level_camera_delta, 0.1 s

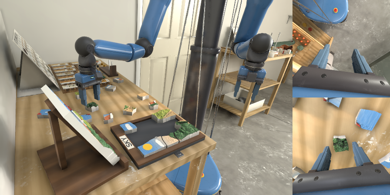R -223 367 701, 0 100 0, -60 0 -80, 57. L 448 325 724, 0 100 0, 91 0 -41, 60. Base. Camera 416, 2 44 90, 100 -5 0

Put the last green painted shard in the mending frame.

R500516500500497500500 L500500500 B500500500
